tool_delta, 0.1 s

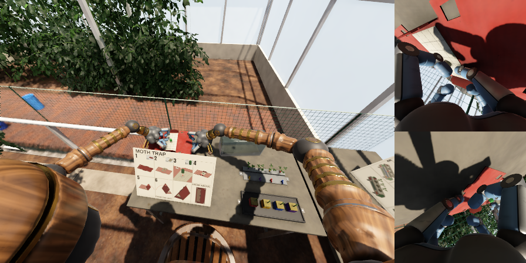R -23 796 602, -57 79 24, -73 -62 30, 14, tips 0 0 178, 34 0 132, 0 34 132, -34 0 132. L -240 801 640, 57 78 25, -71 62 -32, 7, tips 0 -7 174, 35 0 132, 0 -34 132, -34 0 132. Base. Camera 1631, 0 74 67, 100 0 0

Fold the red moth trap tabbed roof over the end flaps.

R500499503500500500499t500500500i500500500m500500500r500500500 L500502505499500500507t500508505i500500500m500500500r500500500 B500500500
